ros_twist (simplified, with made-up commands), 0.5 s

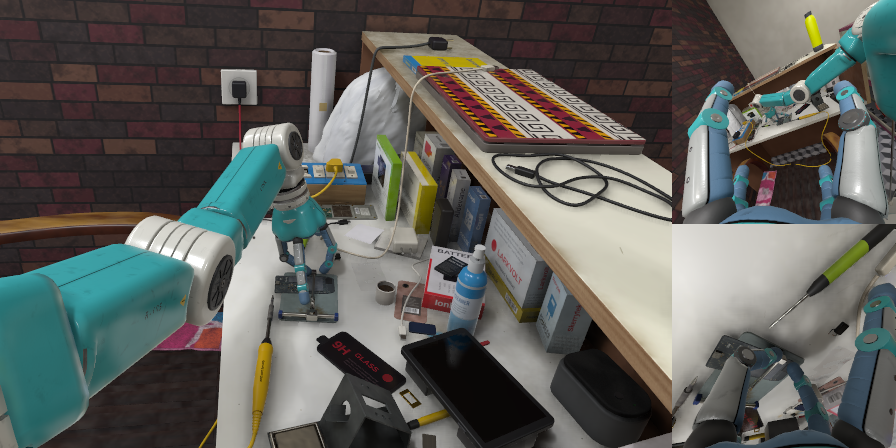R 578 -543 20, -7 -31 -95, -21 -92 32, 12, tips 0 -12 122, 96 0 108, 0 14 123, -96 0 108. L 339 61 326, 8 -99 -7, -95 -10 31, 126, tips 0 73 123, 73 0 123, 0 -73 123, -73 0 123. Camera -131 -443 528, 85 -16 -51, -14 -99 7

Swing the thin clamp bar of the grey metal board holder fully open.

right_twist: {linear: {x: -0.001, y: 0.000, z: -0.001}, angular: {x: 0.00, y: -0.02, z: 0.02}}
right_gripper: {position: 0.010}
right_thumb: {thumb_x: 0.000, thumb_y: 0.001, thumb_z: 0.001}
right_index: {index_x: 0.000, index_y: 0.000, index_z: 0.000}
right_middle: {middle_x: 0.000, middle_y: -0.010, middle_z: 0.000}
right_ring: {ring_x: 0.000, ring_y: 0.000, ring_z: 0.000}
left_twist: {linear: {x: 0.000, y: 0.000, z: 0.000}, angular: {x: 0.00, y: 0.00, z: 0.00}}
left_gripper: {position: 0.126}
left_thumb: {thumb_x: 0.000, thumb_y: 0.000, thumb_z: 0.000}
left_index: {index_x: 0.000, index_y: 0.000, index_z: 0.000}
left_middle: {middle_x: 0.000, middle_y: 0.000, middle_z: 0.000}
left_ring: {ring_x: 0.000, ring_y: 0.000, ring_z: 0.000}
